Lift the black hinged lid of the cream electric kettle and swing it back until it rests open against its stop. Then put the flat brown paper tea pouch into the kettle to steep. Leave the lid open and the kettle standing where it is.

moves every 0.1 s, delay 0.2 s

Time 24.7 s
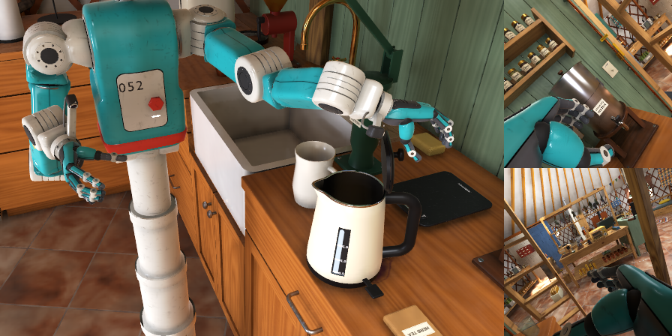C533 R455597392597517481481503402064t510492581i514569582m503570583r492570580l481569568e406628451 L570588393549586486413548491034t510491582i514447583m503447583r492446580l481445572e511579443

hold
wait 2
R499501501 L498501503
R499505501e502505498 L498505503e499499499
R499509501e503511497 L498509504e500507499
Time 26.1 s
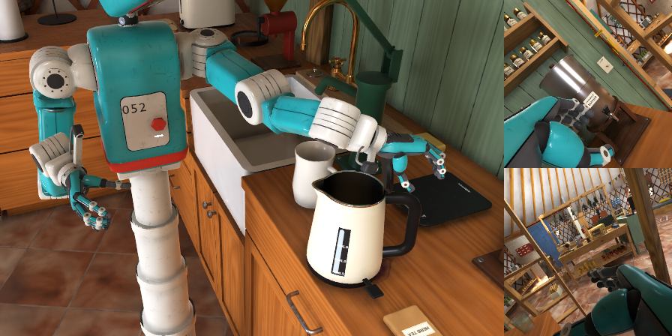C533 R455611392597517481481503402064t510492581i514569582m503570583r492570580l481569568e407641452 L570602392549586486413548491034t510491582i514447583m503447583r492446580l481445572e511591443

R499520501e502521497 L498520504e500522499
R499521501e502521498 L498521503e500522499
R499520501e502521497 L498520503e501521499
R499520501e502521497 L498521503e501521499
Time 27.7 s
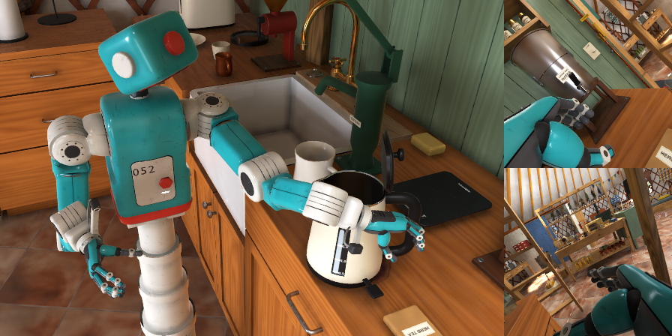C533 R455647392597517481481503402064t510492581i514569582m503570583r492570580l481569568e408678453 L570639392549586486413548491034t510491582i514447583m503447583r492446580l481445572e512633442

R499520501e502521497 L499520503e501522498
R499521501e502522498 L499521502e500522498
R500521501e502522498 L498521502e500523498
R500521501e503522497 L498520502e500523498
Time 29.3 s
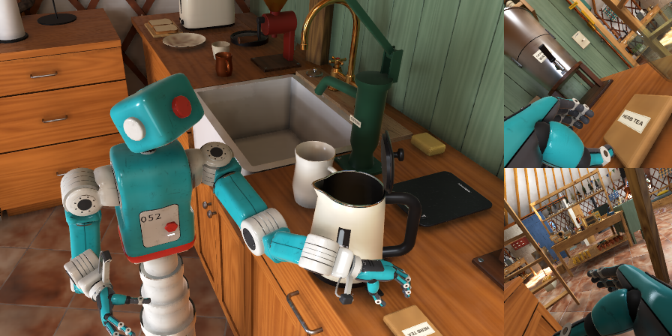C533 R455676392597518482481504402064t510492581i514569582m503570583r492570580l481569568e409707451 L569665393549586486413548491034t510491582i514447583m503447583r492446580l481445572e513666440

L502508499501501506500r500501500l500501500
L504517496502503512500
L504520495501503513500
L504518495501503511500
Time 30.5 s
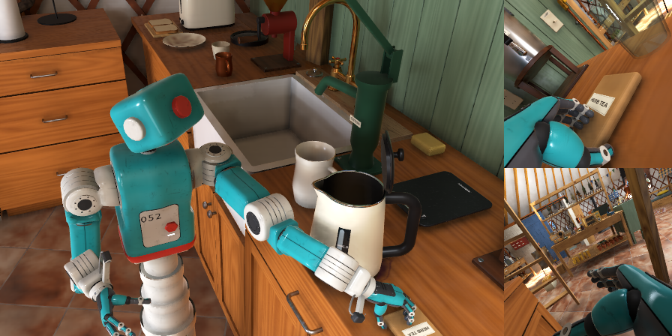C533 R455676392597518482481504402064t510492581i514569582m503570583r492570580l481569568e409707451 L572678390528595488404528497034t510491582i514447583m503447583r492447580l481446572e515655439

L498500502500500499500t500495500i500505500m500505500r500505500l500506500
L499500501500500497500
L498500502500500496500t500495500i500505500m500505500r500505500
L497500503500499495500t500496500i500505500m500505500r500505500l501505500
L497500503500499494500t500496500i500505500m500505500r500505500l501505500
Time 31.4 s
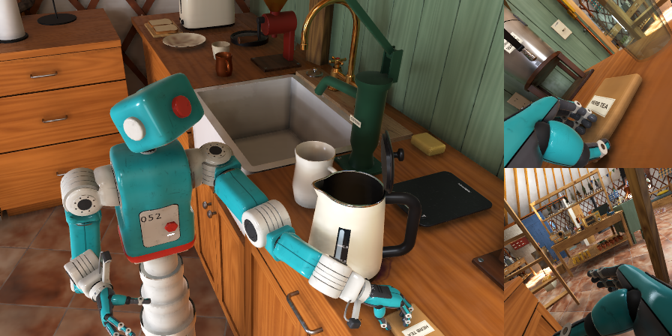C533 R455676392597518482481504402064t510492581i514569582m503570583r492570580l481569568e409707451 L572678389539591488408539496020t510484582i514455583m503454583r492455581l482456572e514659439

L498501502500500497500t499494500i500506500m500508499r500507499l500505500
L499501502t499494500i500507500m500508499l500505500
Lt500493499i500508499m500508499r500506500l500505500
Lt500492499i500509498m501509498r500506500l500505500
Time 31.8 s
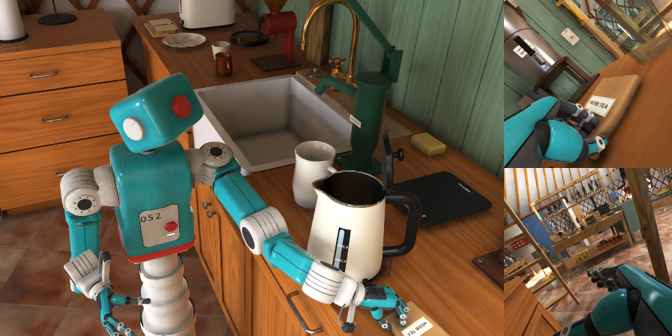C533 R455676391597518482481504402064t510492581i514569582m503570583r492570580l481569568e409707451 L571678389547588488412546495012t510481583i514460584m502458584r491461581l482462572e513665440

L499499503t500491499i500509497m501509498r501507499l501505500
L497490502t500494499m500506498r501508499
L493480501500499499500t500496499i499507498m500503498r501508499
R499499501 L487475499
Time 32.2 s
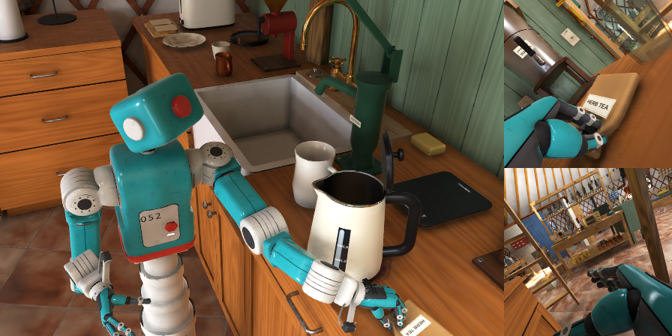C533 R455676391597518482481504402064t510492581i514569582m503570583r492570580l481569568e409707451 L571678389547588488412547495005t510479584i515465583m503463585r491465581l482468572e513665440

L481474497500500498500
L478474496500500498500t501488497i499503499m500503499
L478475496500500498500t501481494i499506498m500505499r500501499
L480476497t502475490i499509496m501506497
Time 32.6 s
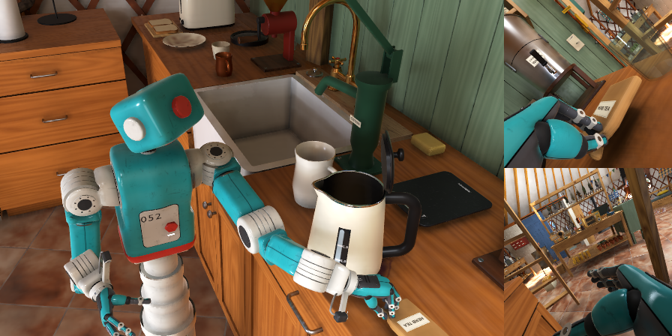C533 R455676391597518482481504402064t510492581i514569582m503570583r492570580l481569568e409707451 L566668387549587489413548494003t510480583i514468583m503465583r492471581l482470572e511662438

L481477497500500498500i498511495m501506497
L483480498
L486485498
L492491500t503479491m500508497
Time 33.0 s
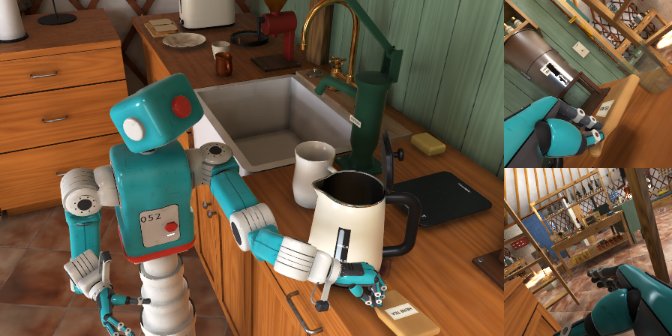C533 R455676391597518482481504402064t510492581i514569582m503570583r492570580l481569568e409707451 L558658385551585489414551494000t509474583i515466583m503465583r491471581l482470572e507659435

hold
R500499501500500501500 Lt503479491
Lm500509495
Li496512495
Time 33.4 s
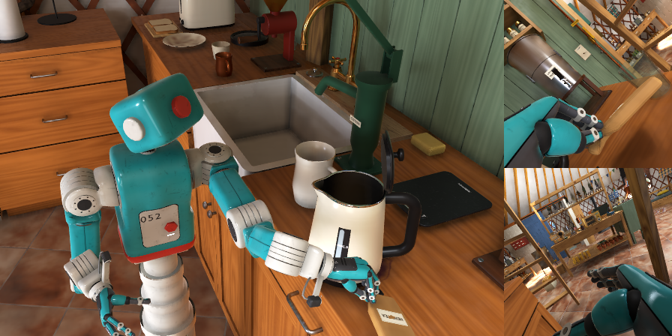C533 R455676391597518482481504402064t510492581i514569582m503570583r492570580l481569568e409707451 L555655384551585489414551494000t509472582i516467583m503464585r491471581l482470572e505656434

Lt503480491m501510495
hold
L499500504
L499500505
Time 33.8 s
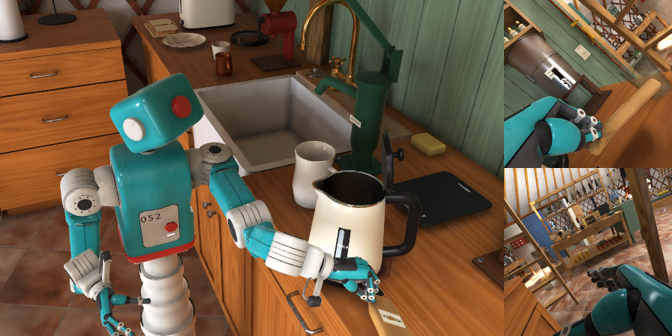C533 R455676391597519482481504402064t510492581i514569582m503570583r492570580l481569568e409707451 L555655384551585489414551494000t508472582i515467583m500465584r491471581l482470572e505656434

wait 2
R499500501
hold
L497493506501500500500t504480491
L495482512503500500500
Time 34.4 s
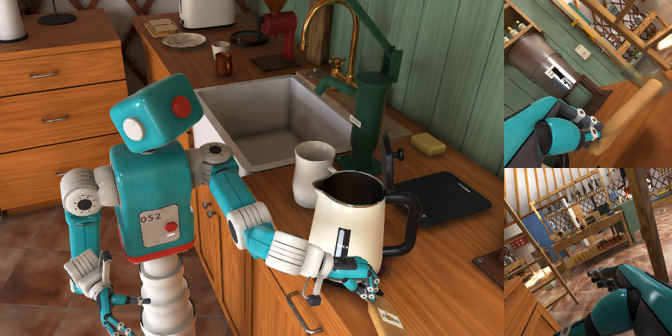C533 R455676391597519482481504402064t510492581i514569582m503570583r492570580l481569568e409707451 L555655385551585489414551494000t508471582i515467583m500465584r491471581l482470572e505657435

L493471519505500501500
L491463523507500502500
L490460525508499503500
L490459525508499503500
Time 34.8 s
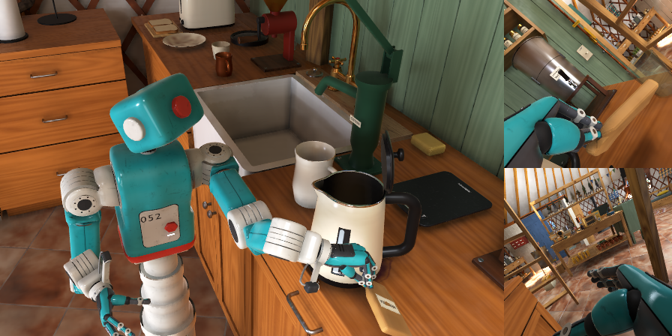C533 R455676391597519482481504402064t510492581i514569582m503570583r492570580l481569568e409707451 L554648389551586492414550497000t508471582i515467583m500465585r491471581l482470572e506656435

L490459525508500502500
L490459525508500502500
L490459525508500503500
L490459525509500503500
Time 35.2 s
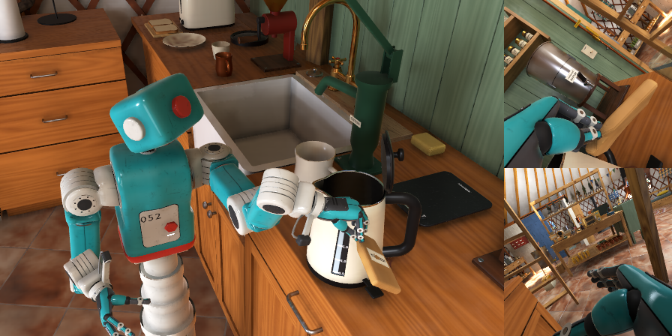C533 R455676391597519482481504402064t510492581i514569582m503570583r492570580l481569568e409707451 L550631399547588503412547502000t508471582i515467583m500465585r491471581l482470572e506646435

L492461527510500503500
L494464530512500504500
L496472532514500504500
L499481531516500505500
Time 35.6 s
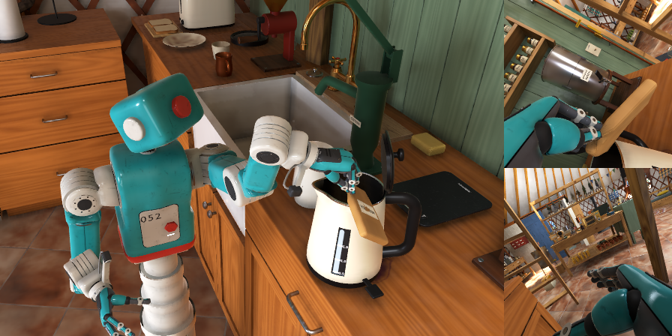C533 R455676391597519482481504402064t510492581i514569582m503570583r492570580l481569568e409707451 L546614409544589515410543508000t508471582i515467583m500465585r491471581l482470572e504630439

L502488530517500505500
L504492530517500505500
L504494529516500505500
L503494529516500505500
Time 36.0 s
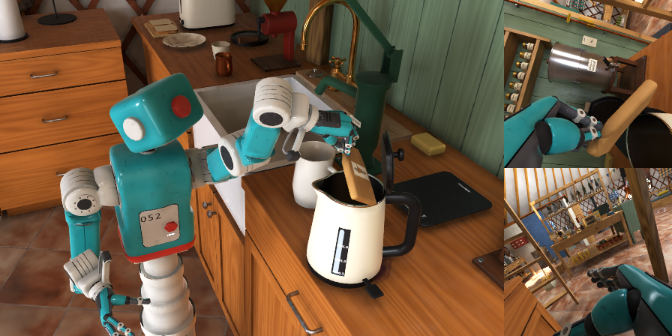C533 R455676391597519482481504402064t510492581i514569582m503570583r492570580l481569568e409707451 L546604422538586535407534517000t508471582i515467583m500465585r491471581l482470572e503619446

L503493528516500505500
L503494526514499505500
L502496522512499504500
L501497517510500503500
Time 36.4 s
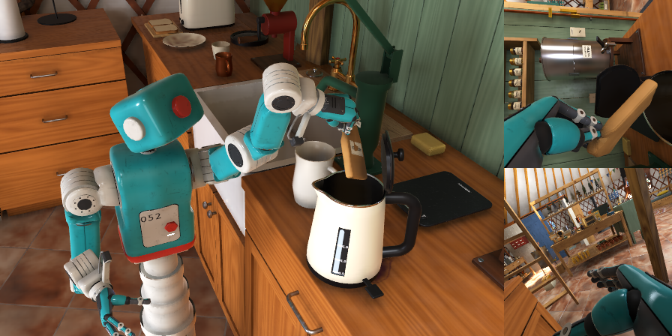C533 R455676391597519482481504402064t510492581i514569582m503570583r492570580l481569568e409707451 L548601434532578554405522524000t508471582i515467583m500465585r491471581l482470572e506618448

L500498512507500502500
hold
hold
hold
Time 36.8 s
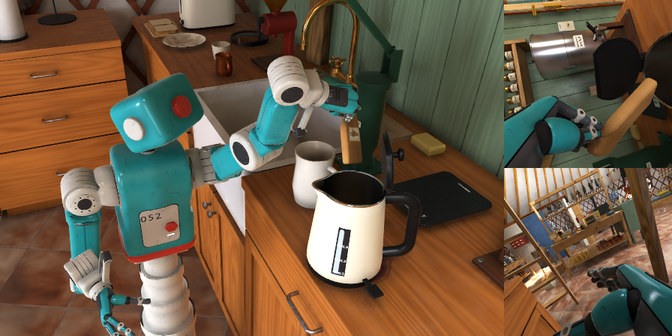C533 R455676391597519482481504402064t510492581i514569582m503570583r492570580l481569568e409707451 L549599441528570565404514526000t508471582i515467583m500465585r491471581l482470572e508618449

hold
hold
L499500501
hold
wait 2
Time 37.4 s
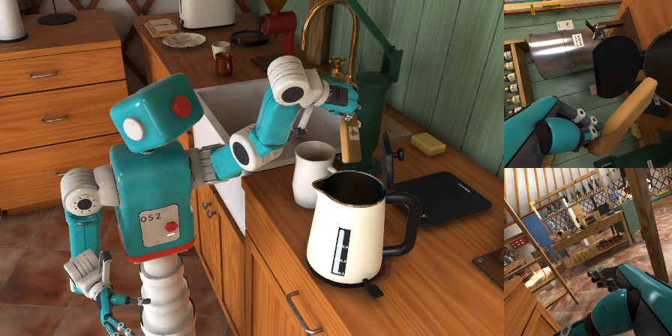C533 R455676391597519482481504402064t510492581i514569582m503570583r492570580l481569568e409707451 L549599441528570566404514526000t508471582i515467583m500465585r491471581l482470572e508618449

hold
L495510496503501499500e499519483
L492520491505502498500e500533474
L494526489505501499500e501535477
L496525489503501499500
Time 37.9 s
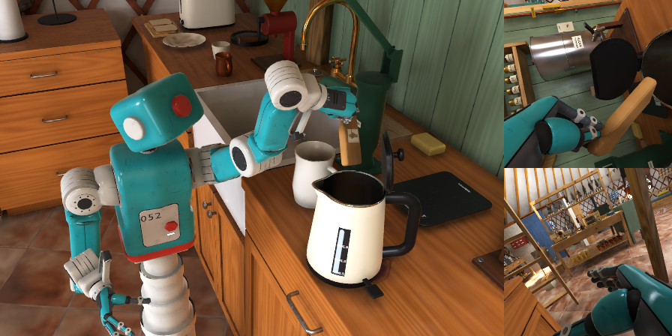C533 R455676392596519482481504402064t510492581i514569582m503570583r492570580l481569568e409707451 L548602440530568567405514527000t508471582i515467583m500465585r491471581l482470572e508621447

L499525490
L500526491
L501526490
L501526490
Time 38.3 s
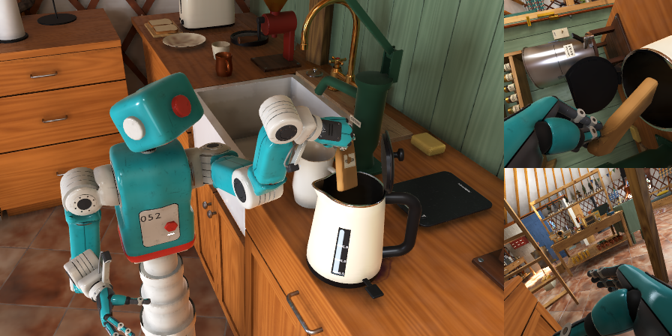C533 R455676391597519482481504402064t510492581i514569582m503570583r492570580l481569568e409707451 L547613435531565569405514529000t508471582i515467583m500465585r491471581l482470572e509635439

L501525490
L501523491
L501519493
L501514495
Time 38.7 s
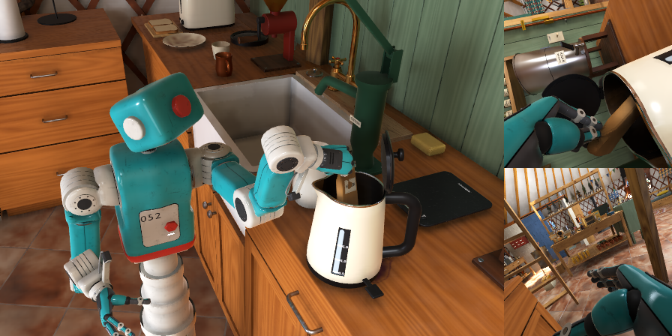C533 R455676391597519482481504402064t510492581i514569582m503570583r492570580l481569568e409707451 L548624430531565569405514529000t508471582i515467583m500465585r491471581l482470572e509644437

L500507498
hold
hold
hold
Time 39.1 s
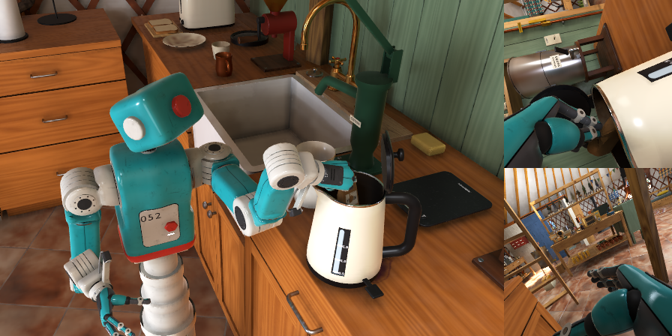C533 R455676391597519482481504402064t510492581i514569582m503570583r492570580l481569568e409707451 L548629427531565569405514529000t508471582i515467583m500465585r491471581l482470572e509649436

hold
hold
L500499502
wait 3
Lt503485494i498508497m502506497r500497501l498497501
L499500501t502505501i500491502m501491500r497483503l495484502
L499501501t502529501i500474502m501473500r498468502l497470499
Lt503536499i500466499m501469498r500466499l501468495
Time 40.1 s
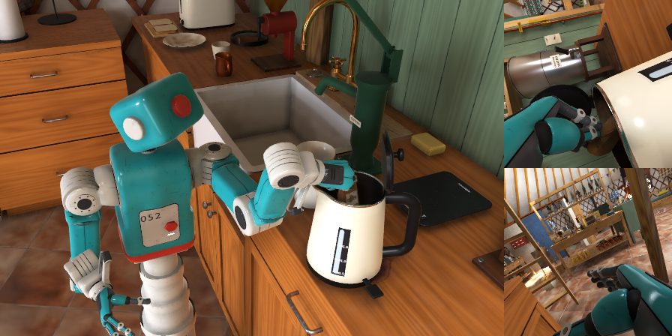C533 R455676391597519482481504402064t510492581i514569582m503570583r492570580l481569568e409707451 L549628428531565569405514529000t508471582i515467583m500465585r491470581l482469572e509649436

Lt501532497i499471497m502476498r502478497l503477494
Lt500516497i499485497m502488497r503489497l503490496
L499499502r502495498l501496498
L499496502l501498499
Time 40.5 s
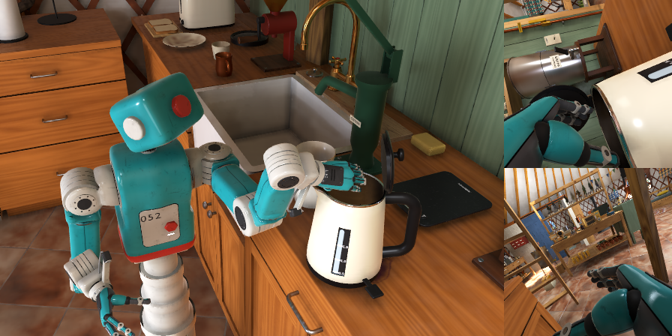C533 R455676391597519482481504402064t510492581i514569582m503570583r492570580l481569568e409707451 L549629427531565569405514529057t510502583i514436584m502434584r490435582l480436570e509649436

L499484504m500499500
L498470507r500499500
L496460508500500499500
L494457508498500497500
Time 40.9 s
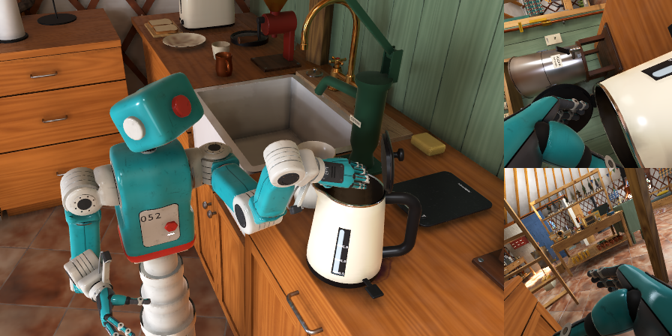C533 R455676391597519482481504402064t510492581i514569582m503570583r492570580l481569568e409707451 L549626428531565569405514529063t510508581i514430582m503430583r492430580l481432568e509647436

L488462504494500493500
L483469500491500489500
L480475497489500486500
L479479496488500486500
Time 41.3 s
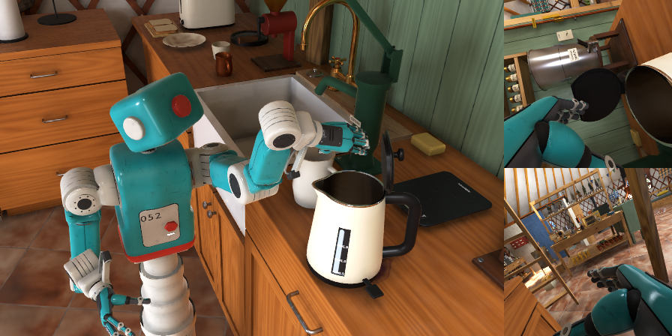C533 R455676391597519482481504402064t510492581i514569582m503570583r492570580l481569568e409707451 L546609430534566567406520528063t510508581i514430582m503430583r492430580l482431568e506631439

L480481496488500486500
L482483497489500487500
L485486498491500490500e494493502
L488489499493500493500e497493504
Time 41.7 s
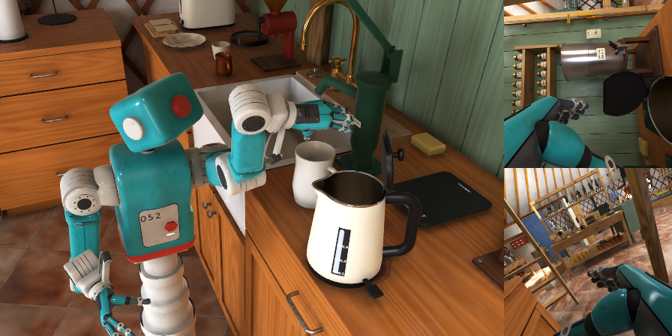C533 R455676391597519482481504402064t510492581i514569582m503570583r492570580l481569568e409707451 L538600427548568555412542523063t510508581i514430582m503430583r492430580l482431568e500627439

L494494500496500496500
hold
L500500502
hold
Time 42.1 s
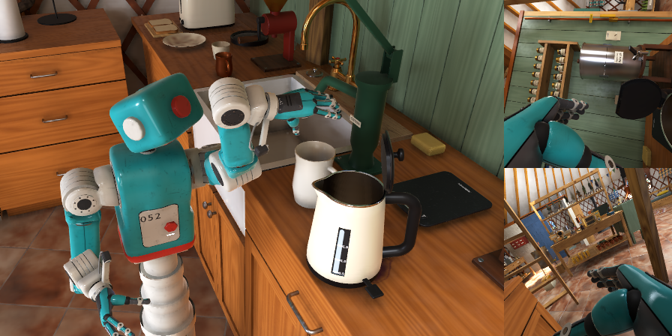C533 R455676391597519482481504402064t510492581i514569582m503570583r492570580l481569568e409707451 L533595426555568548418554518063t510508581i514430582m503430583r492430580l482431568e498624440

hold
hold
hold
L500501503
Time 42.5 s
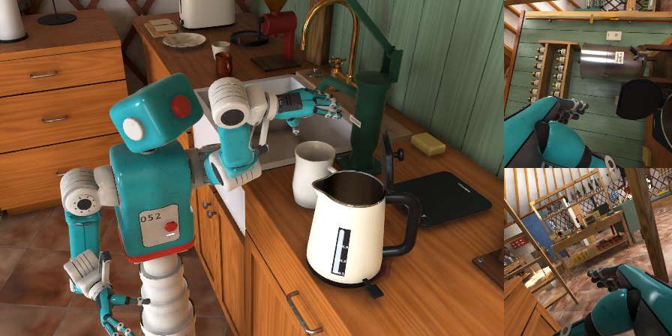C533 R455676391597519482481504402064t510492581i514569582m503570583r492570580l481569568e409707451 L534595426555568548418554518063t510508581i514430582m503430583r492430580l482431568e498624440

hold
L500501502
hold
hold
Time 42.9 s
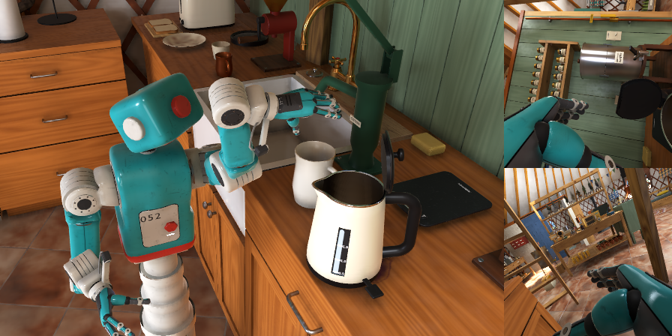C533 R455676391597519482481504402064t510492581i514569582m503570583r492570580l481569568e409707451 L534595426555568548418554518063t510508581i514430582m503430583r492430580l482431568e498625440

hold
hold
hold
hold
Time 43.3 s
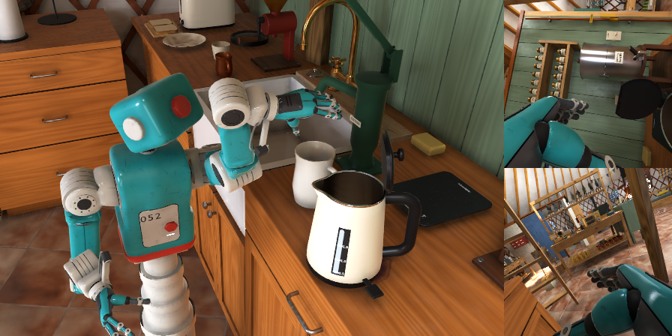C533 R455676391597519482481504402064t510492581i514569582m503570583r492570580l481569568e409707451 L534595426555568548418554518063t510508581i514430582m503430583r492430580l482431568e498625440

hold
hold
hold
hold
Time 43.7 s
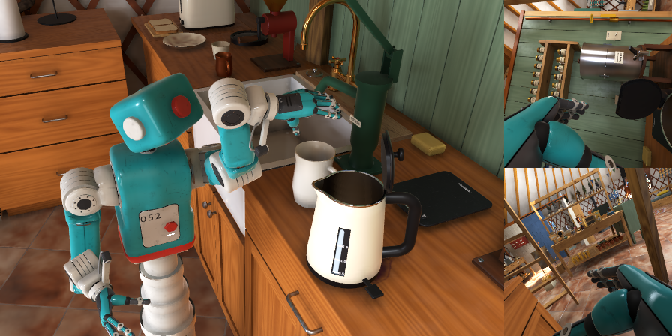C533 R455676391597519482481504402064t510492581i514569582m503570583r492570580l481569568e409707451 L534595426555568548418554518063t510508581i514430582m503430583r492430580l482431568e498625440

hold
hold
hold
hold
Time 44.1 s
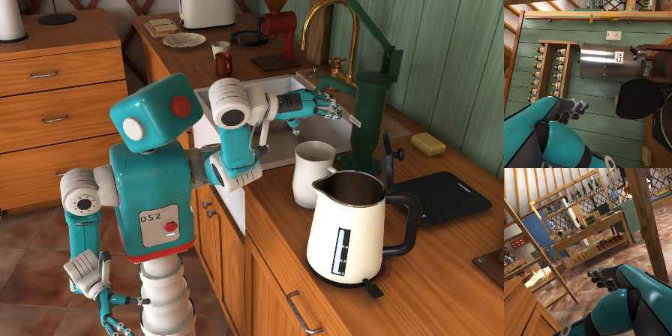C533 R455676391597519482481504402064t510492581i514569582m503570583r492570580l481569568e409707451 L534595426555568548418554518063t510508581i514430582m503430583r492430580l482431568e498625440

hold
hold
hold
hold
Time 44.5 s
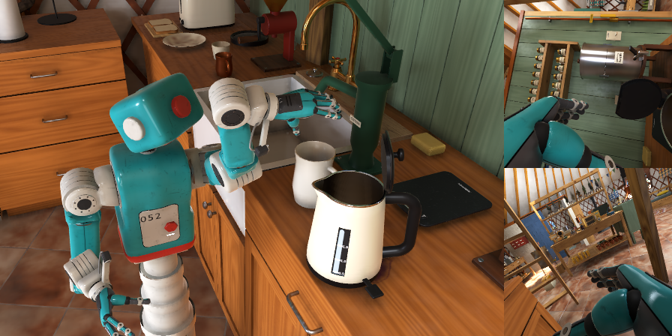C533 R455676391597519482481504402064t510492581i514569582m503570583r492570580l481569568e409707451 L534595426555568548418554518063t510508581i514430582m503430583r492430580l482431568e498625440

hold
hold
hold
hold
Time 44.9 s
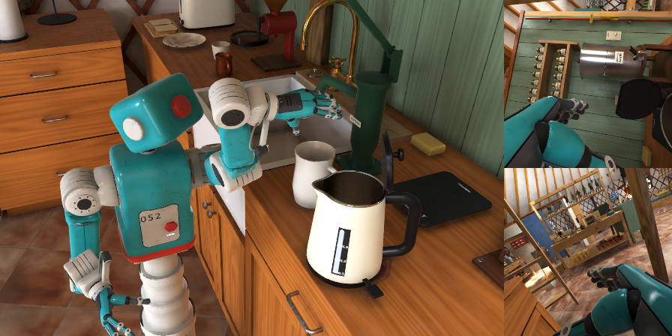C533 R455676391597519482481504402064t510492581i514569582m503570583r492570580l481569568e409707451 L534595426555568548418554518063t510508581i514430582m503430583r492430580l482431568e498625440

hold
hold
hold
hold
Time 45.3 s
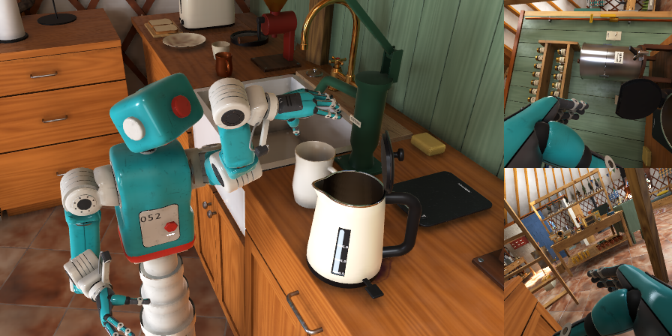C533 R455676391597519482481504402064t510492581i514569582m503570583r492570580l481569568e409707451 L534595426555568548418554518063t510508581i514430582m503430583r492430580l482431568e498625440

hold
hold
hold
hold
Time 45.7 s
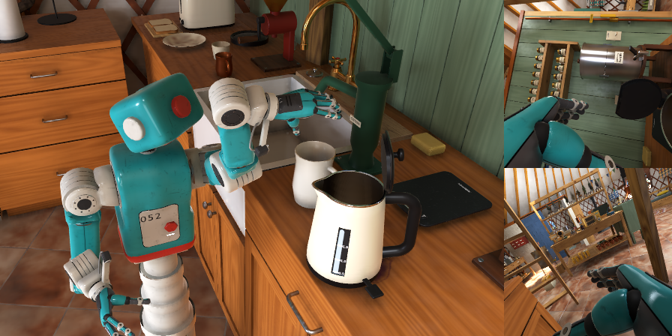C533 R455676391597519482481504402064t510492581i514569582m503570583r492570580l481569568e409707451 L534595426555568548418554518063t510508581i514430582m503430583r492430580l482431568e498625440

hold
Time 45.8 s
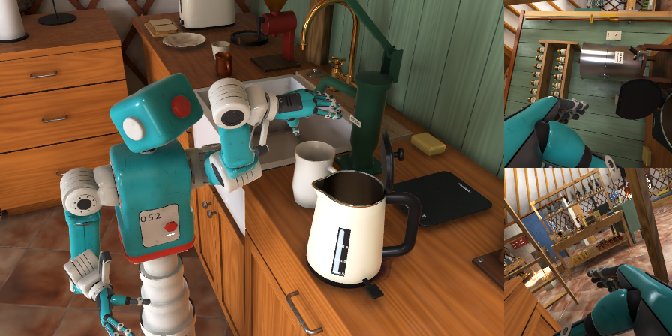C533 R455676391597519482481504402064t510492581i514569582m503570583r492570580l481569568e409707451 L534595426555568548418554518063t510508581i514430582m503430583r492430580l482431568e498625440

hold
hold
hold
hold
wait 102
done
